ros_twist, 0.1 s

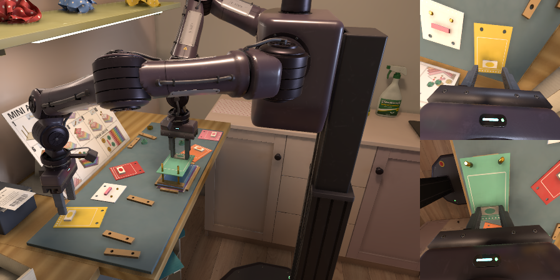R 367 -12 86, 0 0 -100, 100 -3 0, 39. L 594 278 61, 0 0 -100, -25 97 0, 54. Base. Camera 68 868 615, 20 -87 -46, -97 -23 2

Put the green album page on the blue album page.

right_twist: {linear: {x: 0.004, y: 0.000, z: -0.090}, angular: {x: 0.00, y: 0.00, z: 0.00}}
right_gripper: {position: 0.028}
left_twist: {linear: {x: 0.000, y: 0.000, z: 0.000}, angular: {x: 0.00, y: 0.00, z: 0.00}}
left_gripper: {position: 0.054}
cmd_vel: {linear: {x: 0.000, y: 0.000}, angular: {z: 0.00}}
